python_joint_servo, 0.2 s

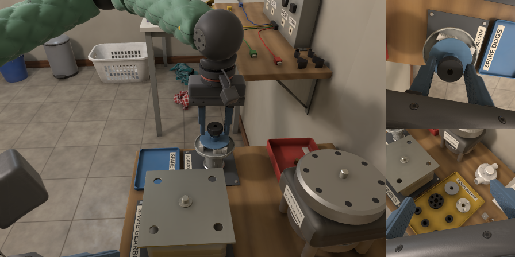R joints 52 30 -13 131 66 -106 173, 662 -169 254, 58 51 -64, 80 -49 34, 110. L joints 109 48 -102 107 -77 89 -35, 746 222 118, 0 0 -100, -100 4 0, 42. Torso joints 466. Camera 701 -277 502, 0 79 -61, 100 -1 -2
right.servo_j([0.915, 0.521, -0.229, 2.294, 1.146, -1.856, 3.024])
right.gripper.move(0.110)
left.servo_j([1.911, 0.846, -1.778, 1.873, -1.349, 1.548, -0.604])
left.gripper.move(0.042)
torso.move(0.466)

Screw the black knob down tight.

right.servo_j([0.913, 0.522, -0.229, 2.295, 1.145, -1.854, 3.023])
left.servo_j([1.926, 0.842, -1.799, 1.871, -1.341, 1.536, -0.123])
